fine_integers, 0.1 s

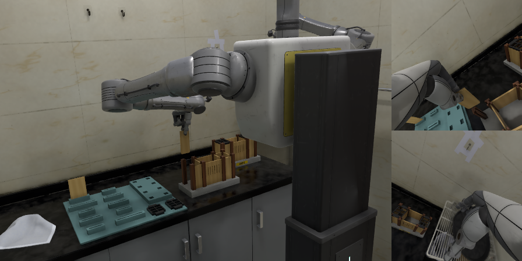R 634 -482 532, 0 0 -100, 99 -14 0, 104, tips 9 -10 133, 25 112 135, 7 113 135, -11 113 131. L 638 34 279, 6 0 -100, -100 0 -6, 0, tips 17 -43 134, 18 -57 135, 7 -49 68, -11 -47 60. Base. Camera -608 692 647, 84 -48 -25, -51 -86 -5
63403,-48153,53170,23715,20586,38,10370,876,-997,13307,2489,11225,13492,652,11269,13534,-1137,11308,13134,63789,3361,27948,-21874,21963,-616,0,1734,-4295,13359,1822,-5676,13513,705,-4857,6795,-1095,-4688,6042,0,0,0

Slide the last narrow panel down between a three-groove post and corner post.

63371,-48041,53232,23707,20588,45,10370,877,-993,13309,2491,11221,13493,654,11266,13535,-1140,11305,13136,63715,2079,27156,-21785,22005,-719,0,1981,-6829,12210,2281,-3091,12211,703,-4803,6827,-1094,-4696,6045,7,-1,0
